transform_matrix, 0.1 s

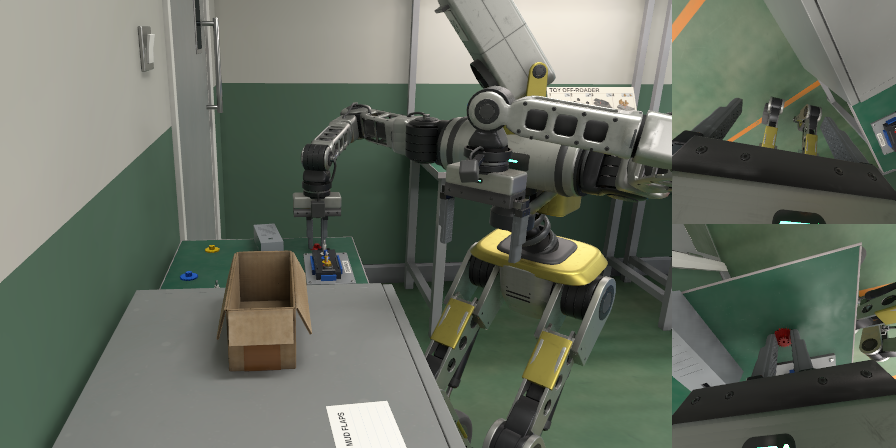R 226 -397 16, 0 0 -100, -75 66 0, 19. L 385 121 189, 0 0 -100, 0 -100 0, 110. Base. Camera 1168 551 503, -69 -65 -31, -69 73 1
right matrix: -0.656 -0.754 0.001 0.226 -0.754 0.656 0.002 -0.397 -0.003 0.001 -1.000 0.016; gripper: 0.019
left matrix: 1.000 0.000 0.001 0.385 0.000 -1.000 -0.001 0.121 0.001 0.001 -1.000 0.189; gripper: 0.110
base: 0.000 0.000 0.000

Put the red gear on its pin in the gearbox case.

right gripper: 0.000
left matrix: 1.000 0.000 0.000 0.385 0.000 -1.000 0.000 0.121 0.000 0.000 -1.000 0.188
